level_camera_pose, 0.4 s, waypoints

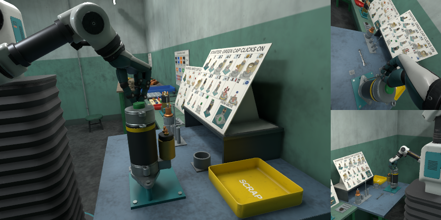R -89 111 556, 8 100 -4, 62 -2 79, 0, tips 16 40 124, 24 56 126, 6 53 124, -10 43 56, -22 42 51. Base. Camera 361, -2 25 97, 100 7 0
R478528389508600496562498579000t500500500i500500500m500500500r500500500l500500500 B500500500

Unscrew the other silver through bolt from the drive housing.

R478528389508600496495504600000t498508497i498492497m500499499r500501500l501500500
